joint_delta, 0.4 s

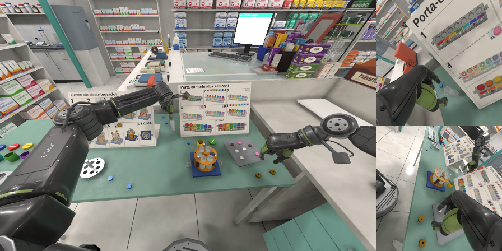R joints 91 65 -93 99 119 -63 -54, 453 -248 121, 0 0 -100, 17 98 0, 18, tips 15 24 124, 15 70 125, 6 43 74, -10 41 66, -22 39 60. L joints 87 33 -89 70 57 -68 58, 670 224 116, -1 0 -100, -97 -26 1, 25, tips 15 -19 124, 15 -75 126, 7 -43 74, -10 -41 66, -21 -39 59. Torso joints 454. Base. Camera 108 15 551, 74 14 -66, 19 -98 0

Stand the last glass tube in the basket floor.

R500500500500500500500501t500500500i500499500m500500500r500500499l500500500 L493495499493492509502501t500500500i500500500m500500500r500500499l500500500 B500500500
